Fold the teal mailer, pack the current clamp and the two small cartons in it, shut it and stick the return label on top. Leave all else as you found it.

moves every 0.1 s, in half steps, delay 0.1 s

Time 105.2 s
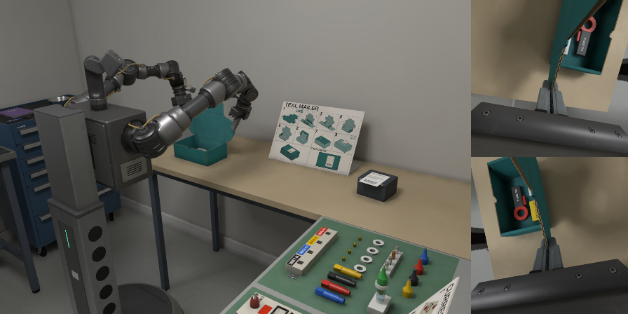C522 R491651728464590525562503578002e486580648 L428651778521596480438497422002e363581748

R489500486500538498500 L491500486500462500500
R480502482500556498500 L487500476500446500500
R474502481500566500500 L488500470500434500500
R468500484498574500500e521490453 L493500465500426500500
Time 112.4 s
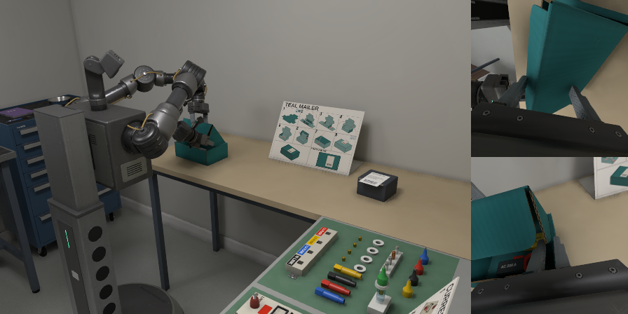C522 R463666713553555565577501436016e454573669 L448653739504591459561530573074e387586728

R559490451481500516500e624468401 L499514496511500492500
R561484451478500521500e635468372 L494520491516502489500
R553472458474500524500e629488361 L489524488523502483500
R542464465472500524500e602496369 L489526488526502476500
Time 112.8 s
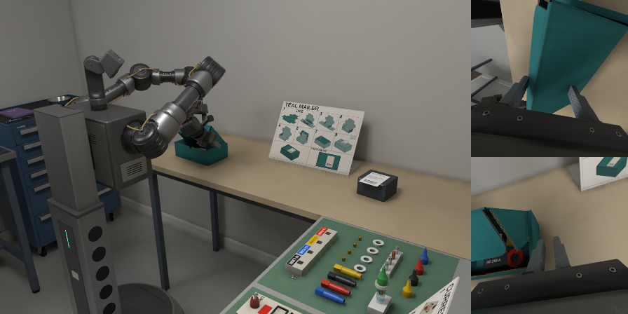C522 R474663704546569556577501436016e481568644 L447656737510594468563518575074e377585740

R532464475476500521500 L492524489526500476500
R521470483479498519500 L492522491522500479500
R509484492488498511500 L495514495512502487500
L500508498503502495500
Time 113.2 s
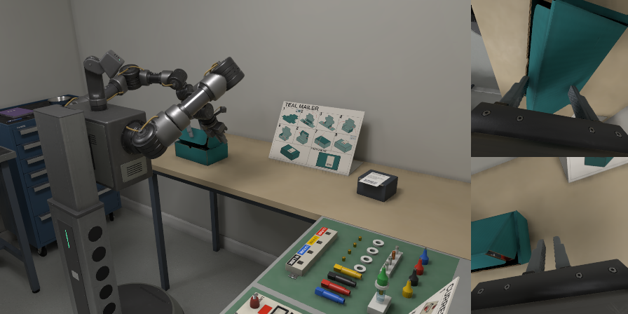C522 R480656698534584543577502436016e490566629 L445660735526595486564493576074e365587749

hold
hold
hold
hold
L500508502505502495500
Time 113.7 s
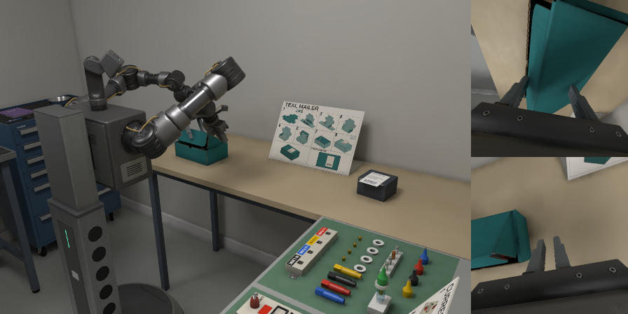C522 R480656699534584543577501436016e490566629 L445661735527595486564493576074e365587749

L500516502510504490500
L500518500514502489500
L498520500514500489500
L498520500514500489500
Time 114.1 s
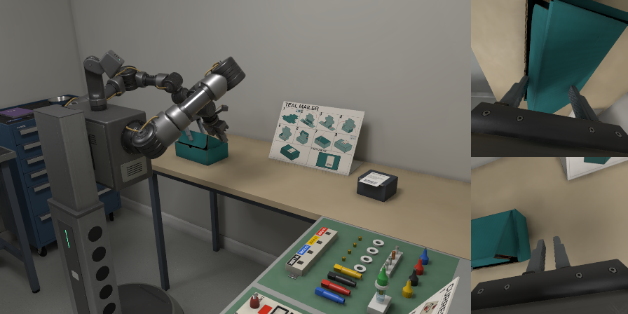C522 R480656699534584543577501436016e490566629 L445663734533594494564482575074e362589752

L498518498512502489500
L500512500507502494500
L500506500
R502500500 L500504502500500500500
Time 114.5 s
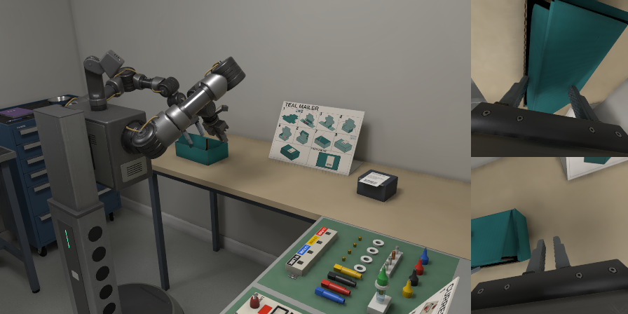C522 R480656699534584543577501436016e490566629 L445665734539592500563473573074e361590753

hold
hold
L489504488491500508534
L479506476483500516500
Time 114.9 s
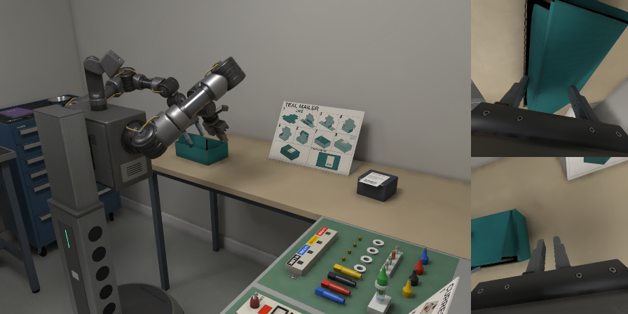C522 R481656699534584543577501436016e490566629 L444666733538592498563475573075e360590753

L479508478479500519500
L489510488481500518500
L495516497485500515500
L498520498486502513500
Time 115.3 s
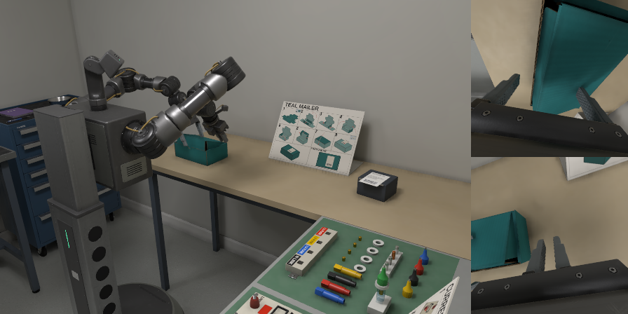C522 R480656698534584543577501436016e490566629 L441666730528595488565490575108e363592753

L498522498488502511500
L500520498491500508500
L500518500e511506496
L500516502e506506499
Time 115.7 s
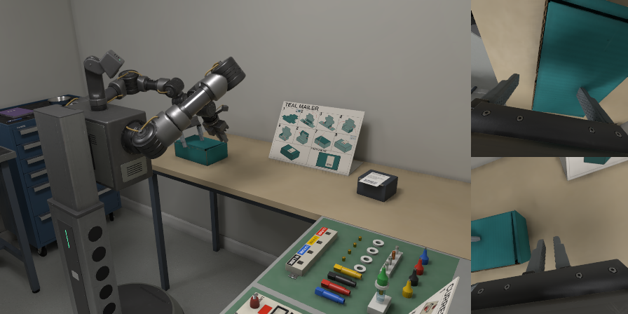C522 R481656699534584543577501436016e490566629 L441670730523596481565499576107e365594752

L500512500e504504499
L500506500
L500492502
L500470500
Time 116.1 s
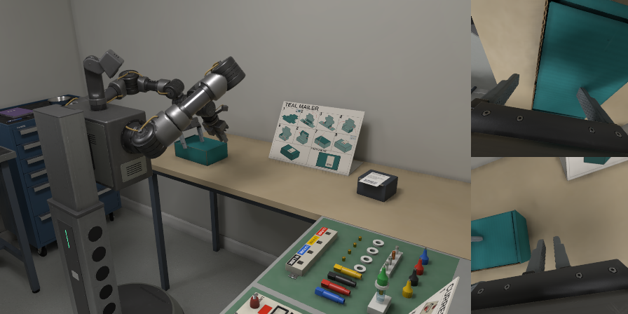C522 R480656698534584543577501436016e490566629 L441671730523596482565499576108e365593752

L497440496
L492428491
L494450493
L498484498
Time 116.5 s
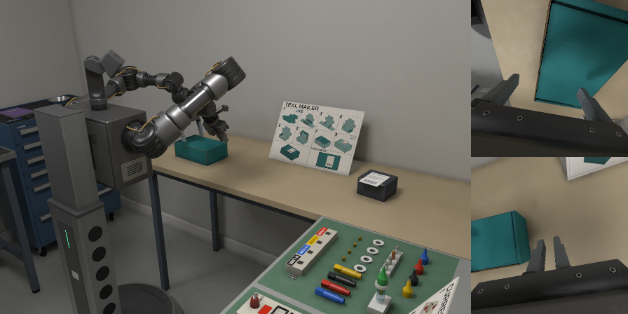C522 R481656699534584543577501436016e490566629 L440659729523596481565499576108e363586750

hold
hold
hold
hold
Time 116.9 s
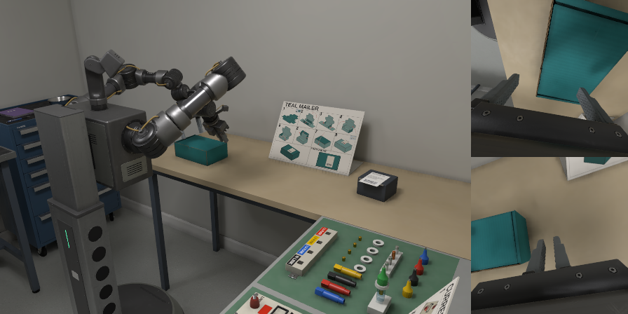C522 R481656699534584543577501436016e490566629 L440658729522596481566500576108e363586750

L500500498
L500500498
hold
hold
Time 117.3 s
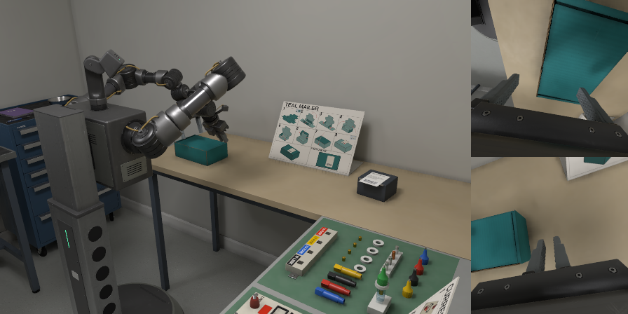C522 R481656699534584543577501436016e490566629 L440658729522596481566500576108e363586750

hold
B500500498
B500500494
B501500487
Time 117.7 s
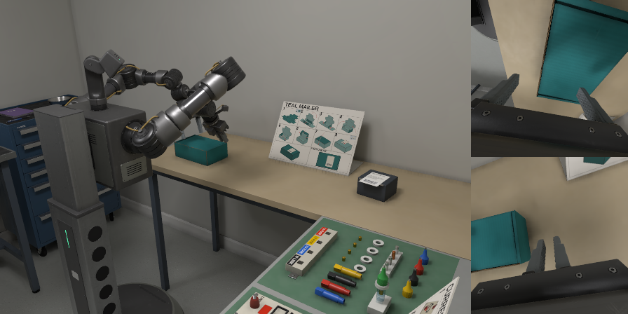C522 R481656698534584542576501435016e490566628 L441658728522596481566500575108e364586750

B502500480
B502500473
B503500467
R502500498 L502500498 B504500461
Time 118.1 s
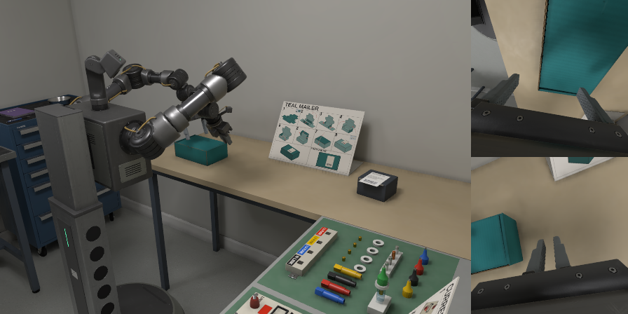C522 R489656687538584539570501429016e491566618 L451658721520596479573500569108e375586750

B504500455
B504500449
B504500443
B505500439
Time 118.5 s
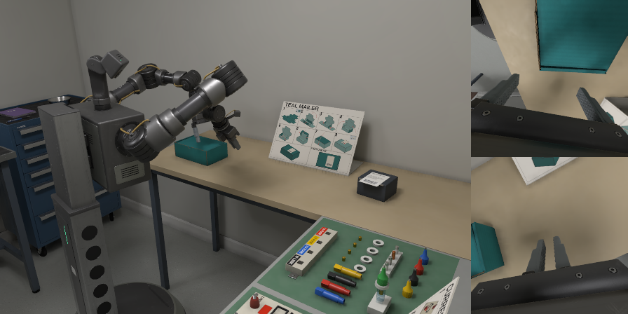C522 R498656669543584533559501420016e490566599 L466658708517596476582500558108e396586747

R500498498500502500500 L500500498 B506500434
R500500498 B506500429
L502500498 B506500427
B506500425
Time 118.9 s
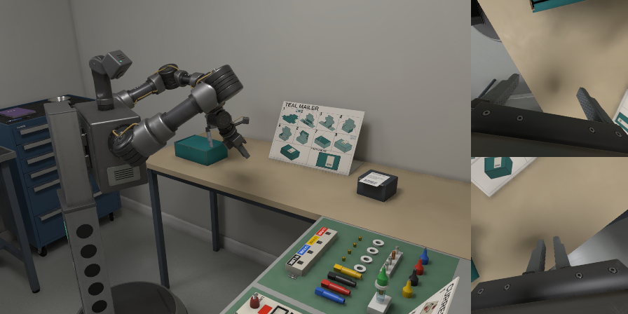C522 R508656635550584522538501407016e485566573 L486659681511596473593500537108e424586737

B507499421
B507499419
B507499418
B507499418
